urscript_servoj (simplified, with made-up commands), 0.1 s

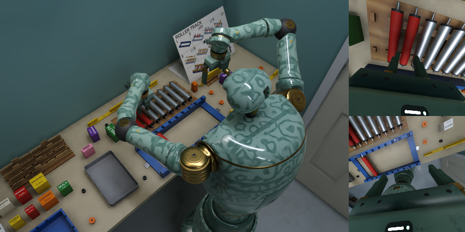R joints 131 38 -100 115 -96 109 -141, 388 -139 1164, 0 0 -100, 0 -100 0, 110. L joints 87 24 -87 72 115 -104 87, 569 145 938, 0 0 -100, 10 -99 0, 36. Torso joints 338. Base. Camera -296 609 2134, 49 -38 -79, -59 -80 1
right: servoj([2.2813, 0.6583, -1.7410, 1.9990, -1.6793, 1.9035, -2.4550])
right: rq_move(0)
left: servoj([1.5244, 0.4134, -1.5225, 1.2558, 2.0051, -1.8232, 1.5166])
left: rq_move(171)
set_torso([0.338])
set_base([0.000, 0.000, 0.0000])

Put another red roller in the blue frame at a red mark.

right: servoj([2.2809, 0.6578, -1.7414, 1.9978, -1.6795, 1.9036, -2.4558])
left: servoj([1.4899, 0.4054, -1.5232, 1.2384, 1.9636, -1.7888, 1.4935])
